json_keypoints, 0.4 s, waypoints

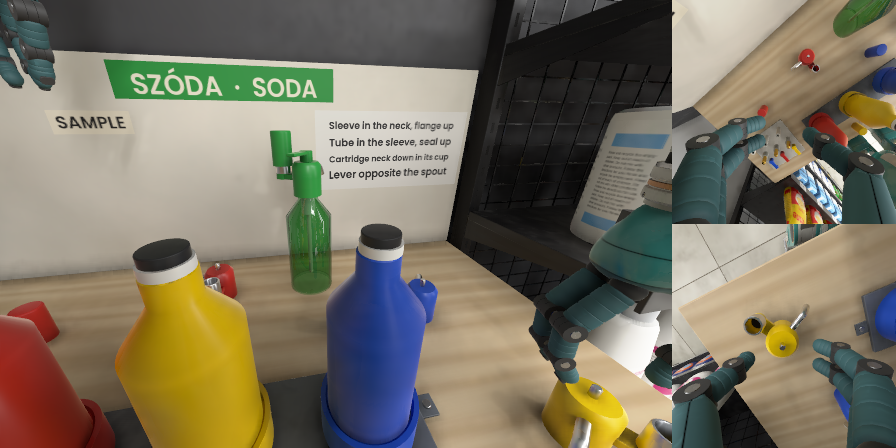R 354 -252 102, 0 1 -100, 18 98 1, 63, tips 0 -41 146, 12 39 147, -12 40 146. L 517 335 361, -1 0 -100, -50 -87 0, 40, tips 0 29 145, 12 -28 146, -12 -28 146. Base. Camera 201 -1 301, 93 -1 -37, -1 -100 0
{"right": {"points": [353.7, -253.2, 222.5, 346.2, -292.9, 102.0, 361.4, -210.9, 102.9], "thumb": [0.0, -40.9, 145.6], "index": [11.5, 39.4, 147.0], "middle": [-11.5, 39.7, 146.4]}, "left": {"points": [518.0, 334.9, 480.7, 502.0, 309.0, 360.8, 532.2, 361.2, 360.6], "thumb": [0.0, 29.2, 145.3], "index": [11.5, -28.1, 146.3], "middle": [-11.5, -28.2, 146.5]}, "base": [0.0, 0.0, 0.000]}

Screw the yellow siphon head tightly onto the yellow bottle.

{"right": {"points": [352.4, -256.1, 178.8, 343.6, -295.8, 58.4, 361.4, -213.8, 59.3], "thumb": [0.0, -41.2, 145.6], "index": [11.5, 39.8, 147.0], "middle": [-11.5, 40.4, 146.3]}, "left": {"points": [517.8, 334.8, 480.7, 502.0, 308.9, 360.7, 532.2, 361.3, 360.7], "thumb": [0.0, 29.0, 145.3], "index": [11.5, -27.5, 146.2], "middle": [-11.5, -27.6, 146.4]}, "base": [0.1, -0.1, 0.000]}
